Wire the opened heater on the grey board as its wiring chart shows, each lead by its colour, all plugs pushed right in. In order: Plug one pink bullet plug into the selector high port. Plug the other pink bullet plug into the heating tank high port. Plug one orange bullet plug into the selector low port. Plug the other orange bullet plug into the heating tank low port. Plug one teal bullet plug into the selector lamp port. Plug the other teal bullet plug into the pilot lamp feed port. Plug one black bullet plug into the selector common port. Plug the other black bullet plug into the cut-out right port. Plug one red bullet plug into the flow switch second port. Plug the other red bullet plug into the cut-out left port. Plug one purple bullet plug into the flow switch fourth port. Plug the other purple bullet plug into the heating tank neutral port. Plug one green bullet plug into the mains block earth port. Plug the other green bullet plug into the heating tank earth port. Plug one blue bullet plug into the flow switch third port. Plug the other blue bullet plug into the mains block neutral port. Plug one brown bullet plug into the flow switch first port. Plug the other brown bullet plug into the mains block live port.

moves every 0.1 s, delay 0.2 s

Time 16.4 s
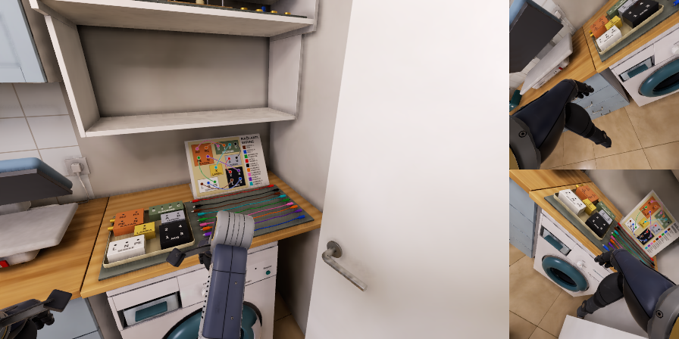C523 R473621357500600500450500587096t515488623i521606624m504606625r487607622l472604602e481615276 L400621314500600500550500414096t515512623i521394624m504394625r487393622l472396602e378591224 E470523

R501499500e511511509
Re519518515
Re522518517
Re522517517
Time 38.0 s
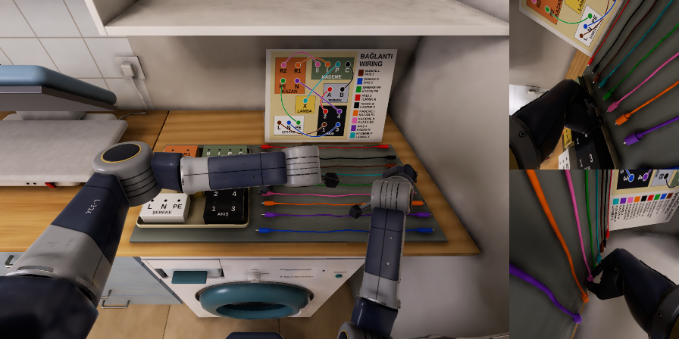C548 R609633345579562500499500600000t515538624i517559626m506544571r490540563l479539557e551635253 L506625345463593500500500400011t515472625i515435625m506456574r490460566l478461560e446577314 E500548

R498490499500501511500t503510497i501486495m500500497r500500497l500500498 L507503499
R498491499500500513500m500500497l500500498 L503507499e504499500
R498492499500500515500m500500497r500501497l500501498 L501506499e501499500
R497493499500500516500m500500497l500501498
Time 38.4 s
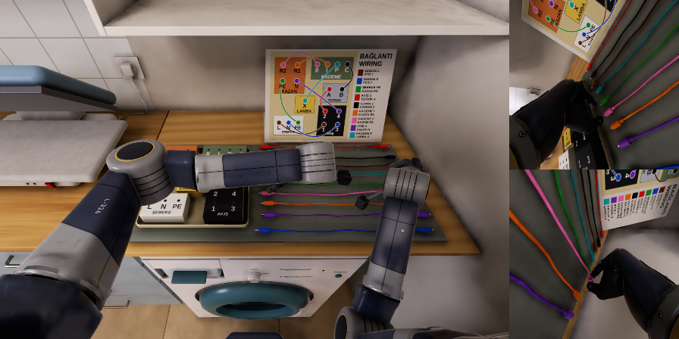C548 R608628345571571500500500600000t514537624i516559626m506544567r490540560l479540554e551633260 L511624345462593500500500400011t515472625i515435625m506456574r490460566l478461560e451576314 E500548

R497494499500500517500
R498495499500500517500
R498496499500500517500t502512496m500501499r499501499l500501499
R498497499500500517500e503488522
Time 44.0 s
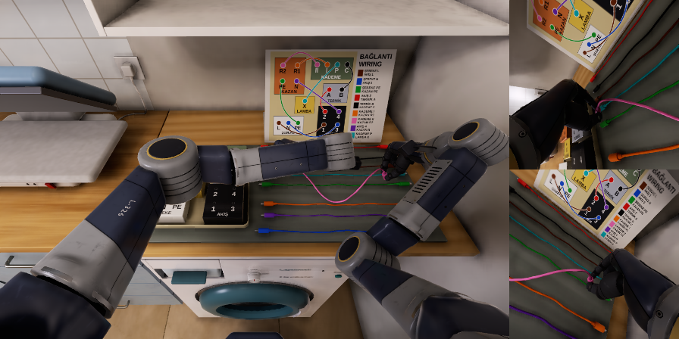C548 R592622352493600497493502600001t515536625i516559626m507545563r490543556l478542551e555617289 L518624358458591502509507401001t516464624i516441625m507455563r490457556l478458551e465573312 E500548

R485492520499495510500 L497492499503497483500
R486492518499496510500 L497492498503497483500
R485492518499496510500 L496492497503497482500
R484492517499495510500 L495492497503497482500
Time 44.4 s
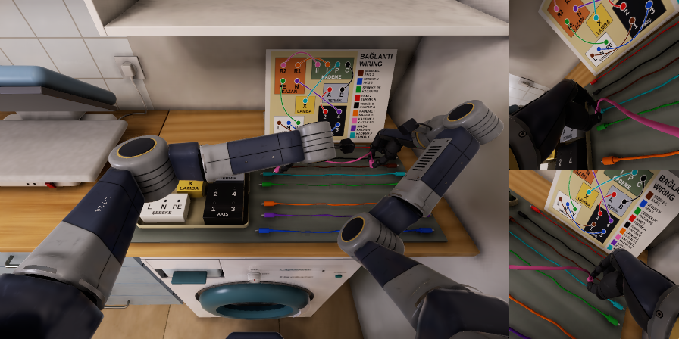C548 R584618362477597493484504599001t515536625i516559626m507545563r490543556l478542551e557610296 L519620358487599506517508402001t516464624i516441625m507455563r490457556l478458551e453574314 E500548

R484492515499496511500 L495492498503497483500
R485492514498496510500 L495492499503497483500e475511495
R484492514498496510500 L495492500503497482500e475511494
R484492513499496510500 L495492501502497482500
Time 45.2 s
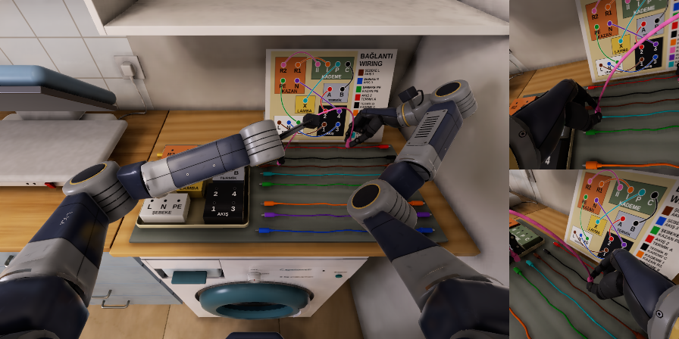C548 R570611376449584482470502595001t515536625i516559626m507545563r490543556l478542551e560596306 L517613359540591515529503404001t516464624i516441625m507455563r490457556l478458551e431586309 E500548

R490494506500498505500 L499491506503498487500e490510492
R494497503500499503500 L499494503502499492500
L499498500
hold
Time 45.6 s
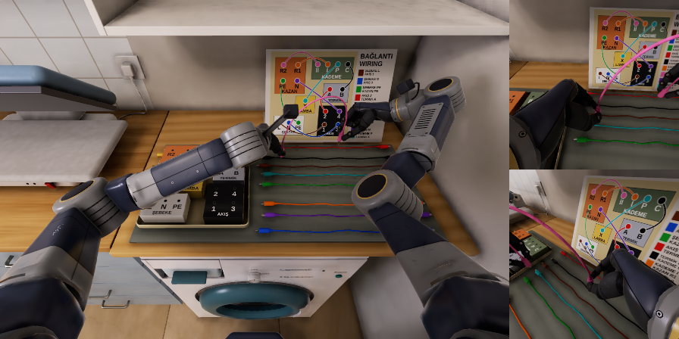C548 R565609379442579479466500594001t515536625i516559626m507545563r490543556l478542551e562591308 L518609363558579521533501406001t515464624i516441625m507455563r490457556l478458551e426592305 E500548

Rt503513495
hold
hold
hold
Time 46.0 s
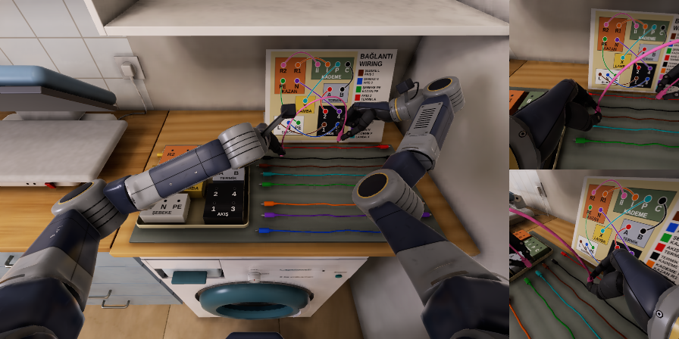C548 R565609380442579479465500594000t515536624i516559626m507545563r490543556l478542551e562591308 L518608363558578521534500406001t515464624i516441625m507455563r490457556l478458551e425593304 E500548

hold
hold
R498499498 L498499499
R489499498500501500500t501515495i502486495 L491500501500499500500t499489497i502512496
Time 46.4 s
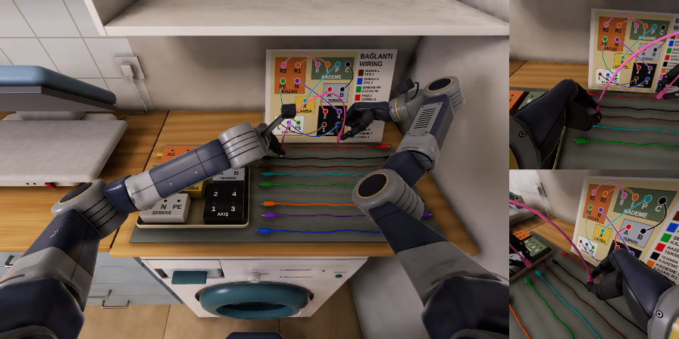C548 R565609380442579479465500594000t516537624i516559626m507545563r490543556l478542551e562591308 L518609363558578521534500406001t515464624i516441625m507455563r490457556l478458551e425593304 E500548

R477499499500503500500i502485495 L481500503500497500500i502513495
R463500499501504500500 L469499505501495501500t500488496e482502492
R452501499501505500500 L461500506501495501500t502487496e477501489
R447501499501506500500 L457501508500494500500e475503485
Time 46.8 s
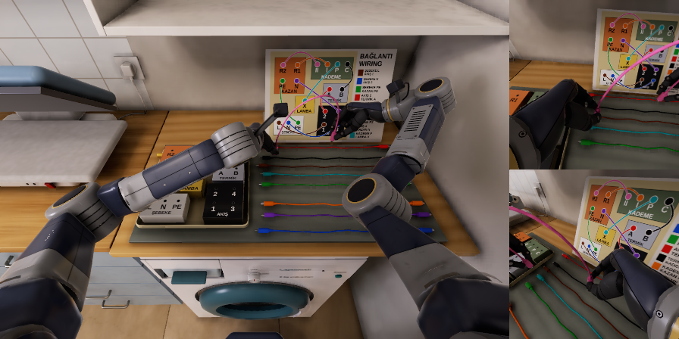C548 R558609380442579481469500595000t515537624i516559626m507545563r490543556l478542551e557593307 L512609364557579523537501407000t513464624i516442625m507455563r490457556l478458551e422594303 E500548

R447501499501506500500 L456501508500494500500e476505483
R447502498500506500500e463512485 L455502508501494501500e476505482
R447503499500506500500 L455502509501494501500e478504482
R447503499501505500500 L455502509501494501500e479503482
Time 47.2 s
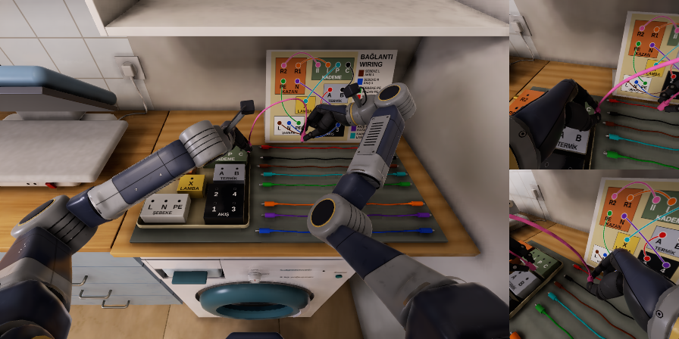C548 R538610380441579486476499597000t515537624i516559626m507545563r490543556l478542551e541601302 L495609368555579528544501410000t513464624i516442625m507455563r490457556l478458551e412595297 E500548

R448502499501505500500 L455502508501494501500e481503481
R448501499501506500500 L455502508501494501500e483503481
R448501499501506499500 L455502508501494501500e484502482
R448502498501505499500 L455502508501494501500e485501483
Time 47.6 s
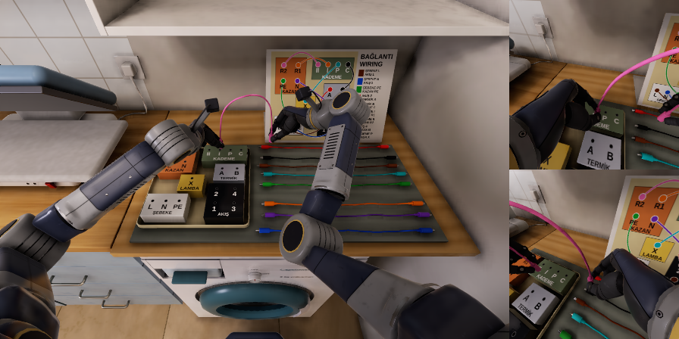C548 R511611381440579493486498599000t515537624i516559626m507545563r490543556l478542551e527606294 L472611373550579535553504415000t513464624i516442625m507455563r490457556l478458551e402597288 E500548

R448501499501505500500 L456501508501494500500e486500483
R448501499501505500500 L457501507501495500500e488499484
R449501499501505500500 L458502507501495501500e490500485
R453504499501505500500t502517494i503481493 L463504506t504487496i502512496e492500487
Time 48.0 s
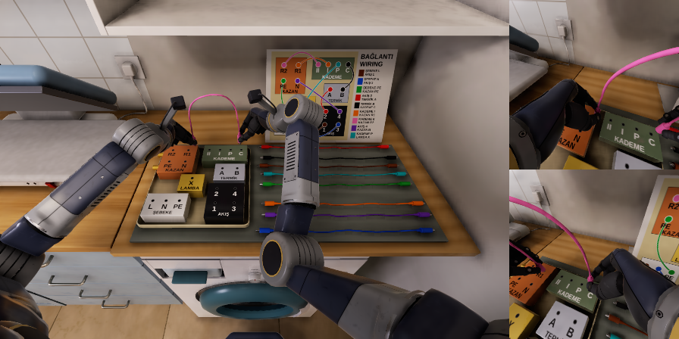C548 R488612381440580498494497600000t515537624i516559626m507545563r490543556l478542551e517607287 L452612377547579540560505420000t513464624i516442625m507455563r490457556l478458551e395597280 E500548

R460507499501504500500t502516495i503483494 L469506504500498501500e494501489
R473510499 L479509502e497503492
R486511499t502515495i503485494r500500499 L489510501500499500500e499504495
R495507499 L497506500
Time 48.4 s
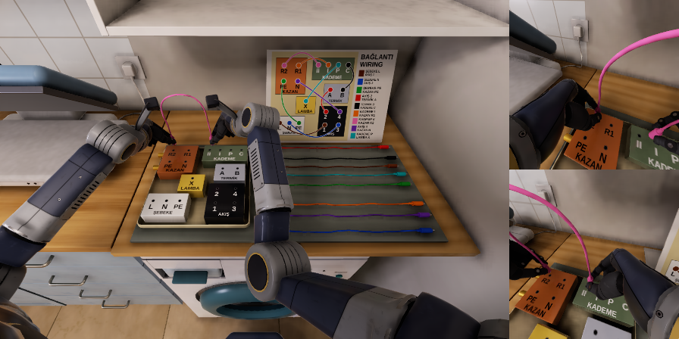C548 R469615381440580502499496600000t515537624i516559626m507545563r490543556l478542551e511606282 L437614380544579542563506423000t515464624i516441625m507455563r490457556l478458551e391598273 E500548

hold
hold
hold
hold
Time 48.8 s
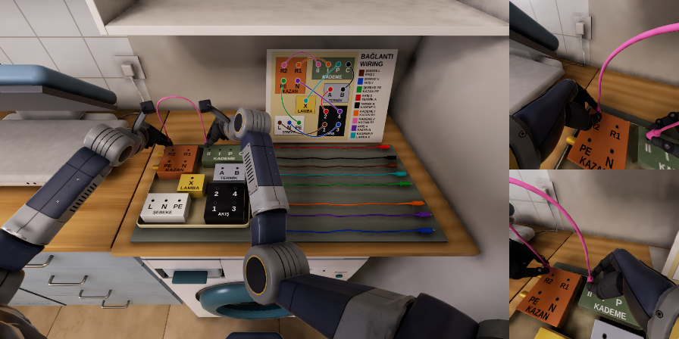C548 R465618381440580503500496600000t515537624i517559626m507545563r490543556l478542551e510606281 L434617381544579543564506423000t515464624i516441625m507455563r490457556l478458551e391598271 E500548

R502499499 L502499499t501487496
R503499499 L503499499
hold
hold
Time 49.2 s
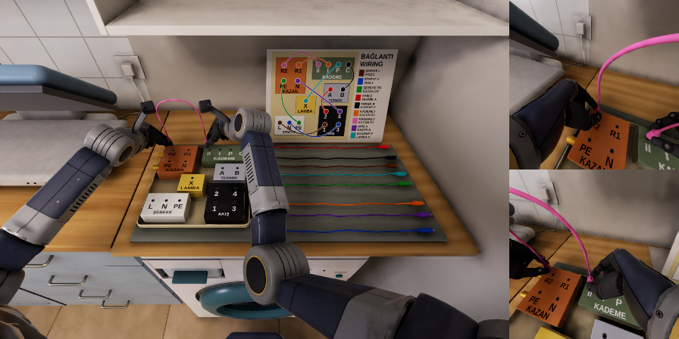C548 R465618381440580503500496600000t515537624i517559626m507545563r490543556l478542551e510606281 L434617381544579543564506423000t515463624i516441625m507455563r490457556l478458551e391598271 E500548

hold
R502500500498500499500t502514495i501486495 L501500499498500500500t502489496i502512496
R503501501496500499500t502512496i501487496 L502501500495500500500t502490496i502511496
R502502501497500499500t502511496i501488496 L502503500496500500500t502491497i502510497
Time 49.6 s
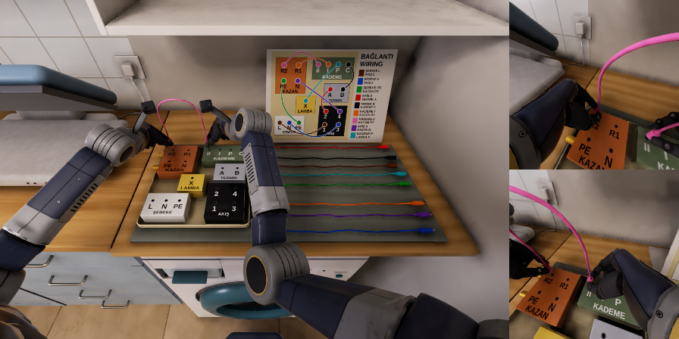C548 R466618381441580503500497600000t515537624i517559626m507545563r490543556l478542551e510606281 L434617381544579542564505423000t515463624i516441625m507455563r490457556l478458551e391598272 E500548

R501503500t502510497i502489497 L502504499t501492497i501509497
R501504499 L501504498t501492498i501508498
R501504498t502509497i502490497 L500504498
R501504498 L501504499
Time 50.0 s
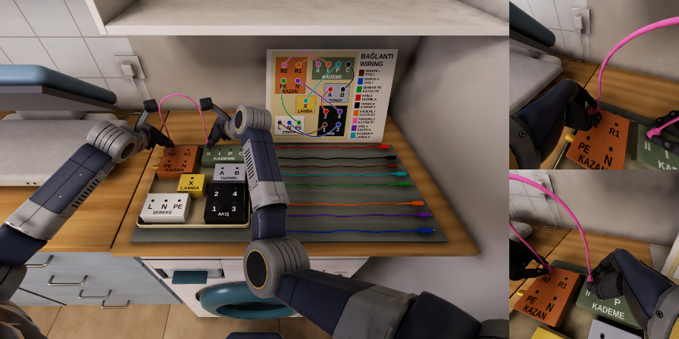C548 R466619382442581500500500600000t515537624i516559626m507545563r490543556l478542551e510605283 L435618381544581539564502423001t515464624i516441625m507455563r490457556l478458551e391597273 E500548

R501505498t501510497i501489496 L501505499
Rt501511497i501487496 Lt501490497i501510496
Rt501513496i502486495 Lt501489496i502512495
Rt502515495i503485495 Lt501487495i502513495
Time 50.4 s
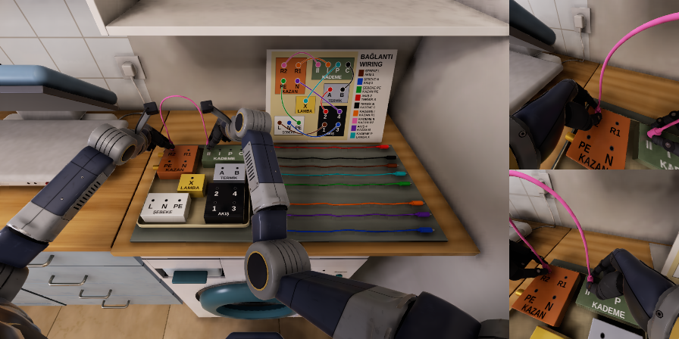C548 R466620382441581500500500600001t516537624i516559626m507545563r490543556l478542551e510605283 L434620381544581539564502423001t516464624i516441625m507455562r490457556l478458551e391599273 E500548

Rt502517494i503483494 Lt501486495i503514495
Rt502518493i503482493 Lt501484494i503515494
Rt501518493
hold
